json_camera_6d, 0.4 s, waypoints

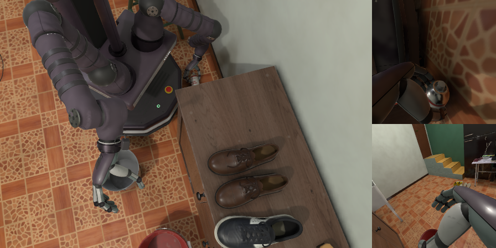R -167 207 790, 48 74 47, -75 62 -21, 80, tips 15 -5 140, 21 90 141, 4 89 141, -12 90 136, -27 93 120. L 61 -312 1934, 27 82 51, 96 -27 -8, 49, tips 16 -12 140, 22 -75 141, 4 -78 140, -12 -74 136, -27 -73 120. Camera 1793, 4 -29 -96
{"right": {"position": [-0.167, 0.207, 0.790], "rotation": [0.447, 0.254, -0.857, -0.755, 0.622, -0.209], "gripper": 0.080, "thumb": [0.015, -0.005, 0.140], "index": [0.021, 0.090, 0.141], "middle": [0.004, 0.089, 0.141], "ring": [-0.012, 0.090, 0.136], "little": [-0.027, 0.093, 0.120]}, "left": {"position": [0.061, -0.312, 1.934], "rotation": [-0.072, -0.513, 0.855, 0.961, -0.267, -0.079], "gripper": 0.049, "thumb": [0.016, -0.012, 0.140], "index": [0.022, -0.075, 0.141], "middle": [0.004, -0.078, 0.140], "ring": [-0.012, -0.074, 0.136], "little": [-0.027, -0.073, 0.120]}}

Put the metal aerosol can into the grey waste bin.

{"right": {"position": [-0.168, 0.207, 0.790], "rotation": [0.447, 0.254, -0.857, -0.755, 0.622, -0.209], "gripper": 0.080, "thumb": [0.015, -0.006, 0.140], "index": [0.022, 0.089, 0.141], "middle": [0.004, 0.089, 0.140], "ring": [-0.012, 0.090, 0.136], "little": [-0.027, 0.093, 0.120]}, "left": {"position": [0.085, -0.316, 1.856], "rotation": [-0.126, -0.691, 0.712, 0.908, -0.369, -0.198], "gripper": 0.035, "thumb": [0.018, -0.045, 0.132], "index": [0.020, -0.050, 0.134], "middle": [0.004, -0.069, 0.138], "ring": [-0.012, -0.070, 0.135], "little": [-0.027, -0.073, 0.120]}}
